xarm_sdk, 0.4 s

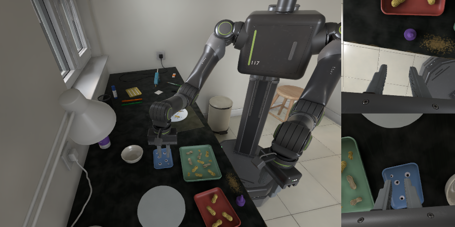R 621 -329 71, 5 1 -100, 42 -91 1, 21. L 637 54 102, 6 -3 -100, -76 -65 -2, 39. Camera 1056 -58 632, -73 -38 -57, -43 90 -5
right.set_servo_cartesian([620.6, -329.4, 70.5, 179.3, -2.6, 24.9])
right.set_gripper_position(165)
left.set_servo_cartesian([637.2, 53.6, 102.4, -178.7, -3.6, -49.9])
left.set_gripper_position(299)

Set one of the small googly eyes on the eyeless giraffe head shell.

right.set_servo_cartesian([621.7, -311.2, 47.0, 179.8, -0.3, 29.1])
